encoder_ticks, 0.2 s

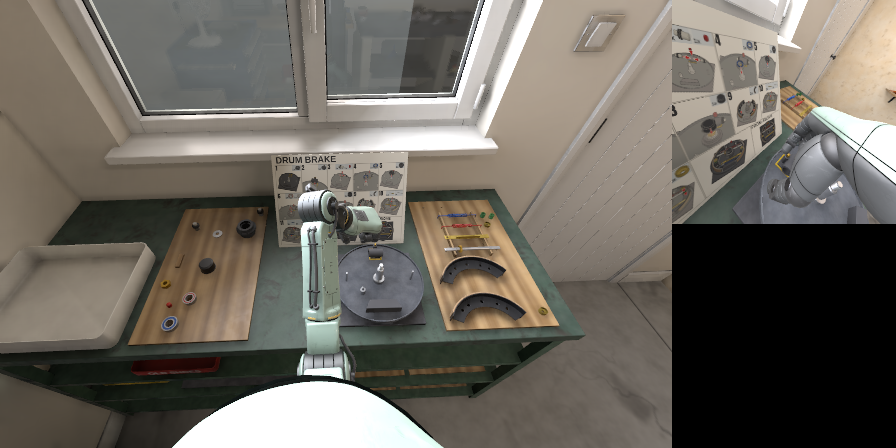R joints 11 22 108 -35 -104 59, 620 -217 125, 19 -2 -98, 10 -99 4, 30, tips 19 22 148, 20 90 150, 8 52 90, -13 48 80. Torso joints 599. Base. Head -14 48. Camera 107 -19 778, 65 -17 -74, -25 -97 0
2175,2300,3275,1645,866,2725,30,19,22,148,20,90,150,8,52,90,-13,48,80,599,0,0,2048,1886,2592

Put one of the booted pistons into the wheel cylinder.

2138,2319,3253,1678,881,2583,30,19,22,148,19,90,150,8,52,89,-14,48,79,599,0,0,2048,1886,2592
